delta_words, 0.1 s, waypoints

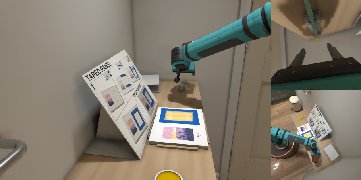R 265 321 1062, 31 58 75, -93 0 38, 74. Camera 409, -2 36 93, 100 6 0

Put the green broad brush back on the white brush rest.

R right 20 up 40 near 40 tipaway 0 open 8
